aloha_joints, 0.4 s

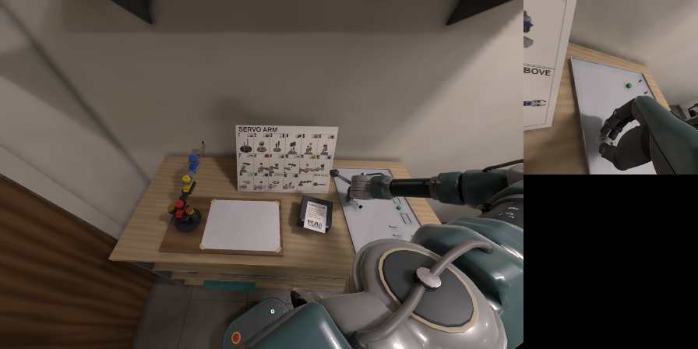R joints 74 99 -121 106 27 -53 118, 291 -573 40, 0 0 -100, 31 -95 0, 10, tips 15 33 124, 24 57 126, 7 58 126, -10 41 58, -21 41 52. Torso joints 768. Base. Head -29 50. Camera 118 -44 686, 56 -31 -77, -49 -87 0
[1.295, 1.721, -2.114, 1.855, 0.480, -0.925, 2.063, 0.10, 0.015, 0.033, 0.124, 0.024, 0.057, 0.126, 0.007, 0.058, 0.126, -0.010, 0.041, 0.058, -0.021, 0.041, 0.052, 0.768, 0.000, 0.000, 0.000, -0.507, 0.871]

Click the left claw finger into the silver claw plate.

[1.312, 1.783, -1.999, 1.967, 0.532, -0.987, 1.888, 0.00, 0.016, 0.045, 0.121, 0.023, 0.050, 0.124, 0.006, 0.052, 0.123, -0.010, 0.042, 0.057, -0.021, 0.041, 0.052, 0.769, 0.000, 0.000, 0.000, -0.506, 0.872]
